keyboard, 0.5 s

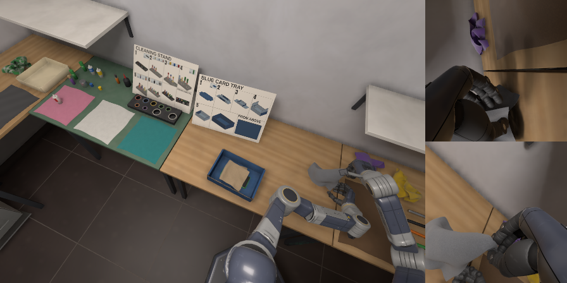R 647 805 317, 15 99 3, 39 -9 92, 0, tips 15 44 123, 21 57 126, 4 55 125, -12 50 122, -27 53 109. L 645 947 279, -29 67 68, -92 -1 -38, 23, tips 15 -29 124, 21 -67 125, 4 -68 125, -12 -69 122, -28 -71 109. Base. Camera 1004, 4 86 50, 100 -5 0

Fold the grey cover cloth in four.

L> a7 f1 w13 z5
